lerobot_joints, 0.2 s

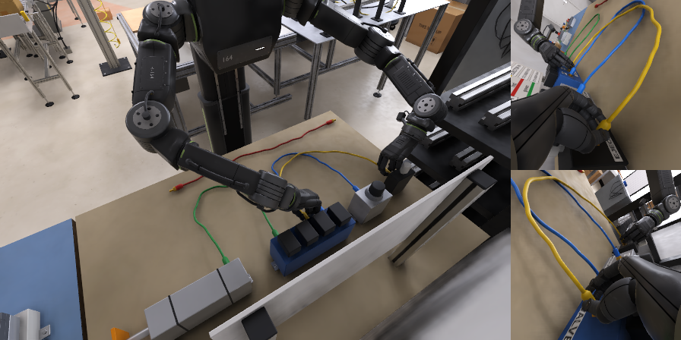R joints 67 33 -84 70 108 -47 -80, 585 -91 896, 28 6 -96, -11 99 3, 7, tips 15 29 104, 21 50 106, 6 48 105, -9 36 47, -19 35 43. L joints 59 40 -66 61 108 -63 -96, 593 218 897, 27 -6 -96, 11 99 -4, 7, tips 15 -30 104, 21 -51 105, 5 -49 105, -9 -36 47, -18 -35 43. Torso joints 783. Base. Camera 823 -366 1505, -57 31 -77, 51 86 -4
{"right_j1.pos": 66.9, "right_j2.pos": 32.6, "right_j3.pos": -84.3, "right_j4.pos": 70.3, "right_j5.pos": 107.9, "right_j6.pos": -47.3, "right_j7.pos": -79.9, "right_grip.pos": 9, "right_thumb_x.pos": 15.3, "right_thumb_y.pos": 29.4, "right_thumb_z.pos": 103.9, "right_index_x.pos": 20.6, "right_index_y.pos": 50.3, "right_index_z.pos": 106.3, "right_middle_x.pos": 6.2, "right_middle_y.pos": 48.4, "right_middle_z.pos": 105.1, "right_ring_x.pos": -8.9, "right_ring_y.pos": 36.3, "right_ring_z.pos": 46.7, "right_little_x.pos": -18.5, "right_little_y.pos": 35.2, "right_little_z.pos": 42.7, "left_j1.pos": 58.6, "left_j2.pos": 39.9, "left_j3.pos": -66.0, "left_j4.pos": 61.3, "left_j5.pos": 107.8, "left_j6.pos": -63.2, "left_j7.pos": -96.3, "left_grip.pos": 9, "left_thumb_x.pos": 15.3, "left_thumb_y.pos": -29.8, "left_thumb_z.pos": 103.9, "left_index_x.pos": 21.0, "left_index_y.pos": -50.5, "left_index_z.pos": 105.5, "left_middle_x.pos": 5.5, "left_middle_y.pos": -49.3, "left_middle_z.pos": 104.6, "left_ring_x.pos": -8.8, "left_ring_y.pos": -35.7, "left_ring_z.pos": 47.2, "left_little_x.pos": -18.4, "left_little_y.pos": -35.3, "left_little_z.pos": 42.6, "t1.pos": 782.6, "forward.pos": 0.0, "left.pos": 0.0, "turn_left.pos": 0.0}

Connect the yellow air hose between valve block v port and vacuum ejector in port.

{"right_j1.pos": 66.2, "right_j2.pos": 30.7, "right_j3.pos": -82.6, "right_j4.pos": 65.6, "right_j5.pos": 109.1, "right_j6.pos": -48.5, "right_j7.pos": -86.5, "right_grip.pos": 0, "right_thumb_x.pos": 18.8, "right_thumb_y.pos": 71.7, "right_thumb_z.pos": 75.5, "right_index_x.pos": 15.6, "right_index_y.pos": 25.4, "right_index_z.pos": 94.1, "right_middle_x.pos": 3.4, "right_middle_y.pos": 25.3, "right_middle_z.pos": 89.3, "right_ring_x.pos": -9.1, "right_ring_y.pos": 36.5, "right_ring_z.pos": 46.7, "right_little_x.pos": -18.2, "right_little_y.pos": 35.3, "right_little_z.pos": 42.6, "left_j1.pos": 58.9, "left_j2.pos": 37.2, "left_j3.pos": -64.7, "left_j4.pos": 55.4, "left_j5.pos": 108.8, "left_j6.pos": -64.4, "left_j7.pos": -103.0, "left_grip.pos": 0, "left_thumb_x.pos": 18.3, "left_thumb_y.pos": -69.8, "left_thumb_z.pos": 77.9, "left_index_x.pos": 15.0, "left_index_y.pos": -25.5, "left_index_z.pos": 92.5, "left_middle_x.pos": 3.5, "left_middle_y.pos": -28.5, "left_middle_z.pos": 92.1, "left_ring_x.pos": -8.5, "left_ring_y.pos": -35.5, "left_ring_z.pos": 47.0, "left_little_x.pos": -18.1, "left_little_y.pos": -35.4, "left_little_z.pos": 42.6, "t1.pos": 782.6, "forward.pos": 0.0, "left.pos": 0.0, "turn_left.pos": 0.0}
